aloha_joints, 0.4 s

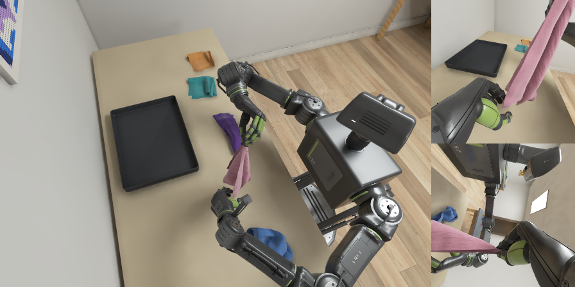R joints 97 53 -52 103 144 -64 -94, 389 -83 1166, 53 72 -44, -75 64 14, 0, tips 12 39 125, 21 47 124, 4 47 126, -13 47 122, -27 49 110. L joints 93 28 -81 80 130 -71 2, 443 -11 932, -60 -23 -76, -46 88 9, 26, tips 16 -26 124, 21 -68 125, 4 -68 125, -13 -68 122, -28 -70 110. Torso joints 257. Base. Camera 618 275 1835, -18 -49 -85, -94 33 0
[1.615, 0.486, -1.422, 1.400, 2.266, -1.241, 0.037, 0.28, 0.016, -0.026, 0.124, 0.021, -0.068, 0.125, 0.004, -0.068, 0.125, -0.013, -0.068, 0.122, -0.028, -0.070, 0.110, 1.698, 0.922, -0.900, 1.806, 2.505, -1.118, -1.635, 0.00, 0.012, 0.039, 0.125, 0.021, 0.047, 0.124, 0.004, 0.047, 0.126, -0.013, 0.047, 0.122, -0.027, 0.049, 0.110, 0.257, 0.000, 0.000, 0.000]

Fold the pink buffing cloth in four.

[1.612, 0.491, -1.424, 1.436, 2.257, -1.222, 0.061, 0.27, 0.015, -0.027, 0.124, 0.021, -0.067, 0.125, 0.004, -0.068, 0.125, -0.013, -0.068, 0.122, -0.028, -0.070, 0.110, 1.697, 0.922, -0.900, 1.806, 2.506, -1.118, -1.635, 0.00, 0.017, 0.060, 0.117, 0.020, 0.037, 0.121, 0.005, 0.041, 0.123, -0.013, 0.048, 0.122, -0.027, 0.049, 0.110, 0.257, 0.000, 0.000, 0.000]
